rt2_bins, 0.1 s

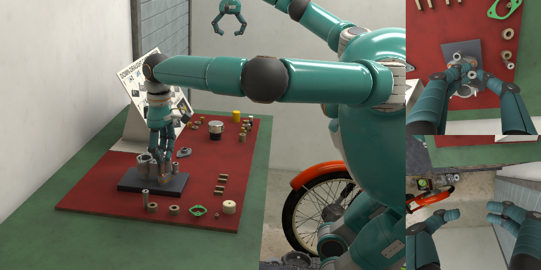R 540 -526 297, 1 0 -100, 100 1 1, 42, tips 0 -30 129, 12 29 130, -12 29 130. L 597 274 118, -2 -3 -100, 18 98 -3, 7, tips 0 13 145, 12 -11 147, -12 -11 147. Base. Camera 303 1259 610, 17 -91 -39, -98 -19 2

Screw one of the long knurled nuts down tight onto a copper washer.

0 128 128 128 128 128 128 170 128 128 128 128 128 128 128 128 128 128 128 128 128 128 128 255 128 128 128 128 128 128 128 128 128 128 128 128
